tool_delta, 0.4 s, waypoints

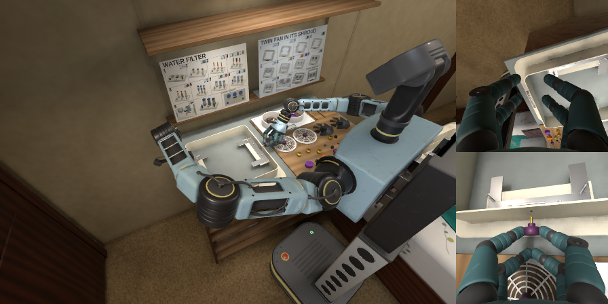R 170 786 811, -47 81 -36, -40 17 90, 17, tips 19 -16 130, 19 16 131, -19 5 127, -19 -6 127. L -185 650 510, 17 98 2, -10 0 99, 33, tips 19 25 131, 19 -24 131, -19 -24 131, -19 24 131. Base. Camera 828, -4 72 70, 100 6 0

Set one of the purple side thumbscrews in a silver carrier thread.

R507501503499502502486t500515495i500475488m500488494r500512494 L500500500500500500501t500500500i500500500m500500500r500500500
